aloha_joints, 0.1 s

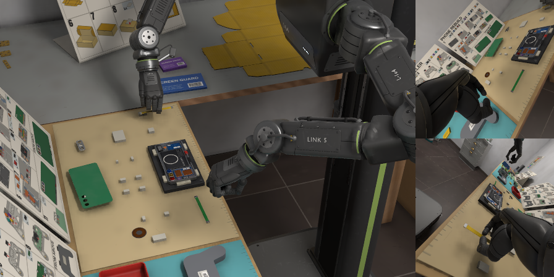R joints 82 58 -120 99 122 -32 -73, 430 -213 30, 0 0 -100, 10 100 0, 0, tips 14 31 91, 15 46 93, 5 36 59, -8 34 52, -18 34 47. L joints 96 86 -123 134 43 -40 45, 396 270 128, 0 0 -100, -92 38 0, 1, tips 14 -29 91, 15 -49 92, 6 -36 62, -8 -34 55, -18 -33 49. Torso joints 817. Base. Camera 749 1248 1084, -24 -75 -61, -95 31 0
[1.671, 1.494, -2.154, 2.334, 0.752, -0.690, 0.794, 0.01, 0.014, -0.029, 0.091, 0.015, -0.049, 0.092, 0.006, -0.036, 0.062, -0.008, -0.034, 0.055, -0.018, -0.033, 0.049, 1.423, 1.019, -2.094, 1.730, 2.137, -0.556, -1.266, 0.00, 0.014, 0.031, 0.091, 0.015, 0.046, 0.093, 0.005, 0.036, 0.059, -0.008, 0.034, 0.052, -0.018, 0.034, 0.047, 0.817, 0.000, 0.000, 0.000]

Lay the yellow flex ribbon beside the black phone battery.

[1.672, 1.494, -2.154, 2.334, 0.754, -0.692, 0.792, 0.01, 0.014, -0.029, 0.091, 0.015, -0.049, 0.092, 0.006, -0.036, 0.062, -0.008, -0.034, 0.055, -0.018, -0.033, 0.049, 1.504, 1.003, -2.187, 1.809, 2.054, -0.431, -1.033, 0.00, 0.015, 0.034, 0.089, 0.016, 0.042, 0.091, 0.005, 0.036, 0.059, -0.008, 0.034, 0.052, -0.018, 0.034, 0.047, 0.817, 0.000, 0.000, 0.000]
